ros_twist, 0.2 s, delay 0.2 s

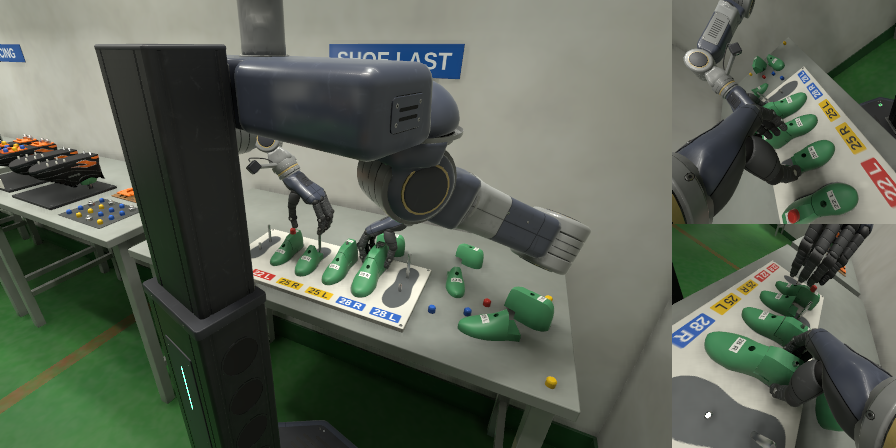R 353 10 39, -15 -4 -99, -28 96 0, 42, tips 15 19 124, 21 75 126, 4 76 126, -12 73 122, -27 72 109. L 250 156 130, -1 0 -100, -27 96 0, 60, tips 15 -9 125, 21 -84 125, 4 -84 125, -13 -85 122, -28 -87 109. Base. Camera -311 -438 545, 67 59 -45, 66 -75 0

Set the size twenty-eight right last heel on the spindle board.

right_twist: {linear: {x: -0.001, y: -0.001, z: 0.002}, angular: {x: 0.00, y: 0.00, z: 0.00}}
right_gripper: {position: 0.029}
right_thumb: {thumb_x: -0.009, thumb_y: -0.151, thumb_z: 0.045}
right_index: {index_x: 0.003, index_y: 0.093, index_z: 0.021}
right_middle: {middle_x: -0.002, middle_y: 0.045, middle_z: 0.011}
right_ring: {ring_x: -0.002, ring_y: 0.025, ring_z: 0.005}
right_little: {little_x: 0.000, little_y: 0.000, little_z: 0.000}
left_twist: {linear: {x: 0.000, y: 0.000, z: 0.000}, angular: {x: 0.00, y: 0.00, z: 0.00}}
left_gripper: {position: 0.060}
left_thumb: {thumb_x: 0.000, thumb_y: 0.000, thumb_z: 0.000}
left_index: {index_x: 0.000, index_y: 0.000, index_z: 0.000}
left_middle: {middle_x: 0.000, middle_y: 0.000, middle_z: 0.000}
left_ring: {ring_x: 0.000, ring_y: 0.000, ring_z: 0.000}
left_little: {little_x: 0.000, little_y: 0.000, little_z: 0.000}
cmd_vel: {linear: {x: 0.000, y: 0.000}, angular: {z: 0.00}}
